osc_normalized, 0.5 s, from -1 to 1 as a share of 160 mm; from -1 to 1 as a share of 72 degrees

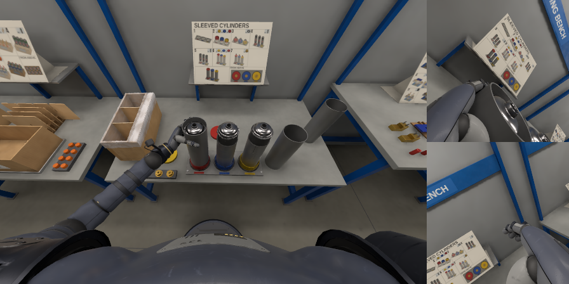R 497 -362 1471, 62 61 -50, 71 -71 0, 96, tips 15 -28 114, 21 121 114, 4 122 115, -12 123 111, -29 119 90. L 526 73 1013, 17 -98 4, -98 -17 -3, 96, tips 15 28 114, 21 -122 114, 4 -122 115, -12 -123 112, -29 -120 89. Base. Head 0 55. Camera 122 0 1506, 57 0 -82, 0 -100 0

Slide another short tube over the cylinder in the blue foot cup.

[0.103, 0.081, -0.076, 0.010, -0.010, 0.010, -1.00, 0.000, 0.000, 0.000, 0.000, 0.000, 0.000, 0.000, 0.000, 0.000, 0.000, 0.000, 0.000, 0.000, 0.000, 0.000, -0.013, 0.049, 0.138, -0.016, 0.016, 0.000, -1.00, 0.000, 0.000, 0.000, 0.000, 0.000, 0.000, 0.000, 0.000, 0.000, 0.000, 0.000, 0.000, 0.000, 0.000, 0.000, 0.000, 0.000, 0.000, 0.000, 0.000]
